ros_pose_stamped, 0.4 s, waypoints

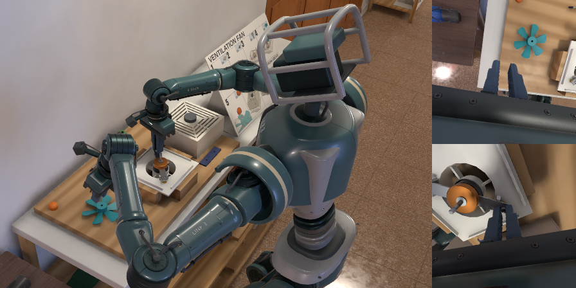R 486 31 98, -1 -1 -100, 99 -16 -1, 8. L 390 372 216, 37 1 -93, 5 -100 1, 16. Base. Camera -382 1054 1220, 42 -65 -63, -81 -58 6
right_pose: {position: {x: 0.4864, y: 0.0308, z: 0.0984}, orientation: {x: 0.762, y: 0.647, z: -0.007, w: 0.001}}
right_gripper: {position: 0.0079}
left_pose: {position: {x: 0.3897, y: 0.3715, z: 0.2161}, orientation: {x: -0.981, y: -0.027, z: -0.190, w: 0.000}}
left_gripper: {position: 0.0155}
base: {forward: 0.0000, left: 0.0000, turn_left: 0.000}

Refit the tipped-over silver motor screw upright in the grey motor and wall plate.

right_pose: {position: {x: 0.4839, y: 0.0334, z: 0.0978}, orientation: {x: 0.971, y: 0.239, z: -0.003, w: 0.003}}
right_gripper: {position: 0.0070}
left_pose: {position: {x: 0.3899, y: 0.3717, z: 0.2160}, orientation: {x: -0.981, y: -0.027, z: -0.190, w: 0.000}}
base: {forward: -0.0002, left: 0.0000, turn_left: 0.000}
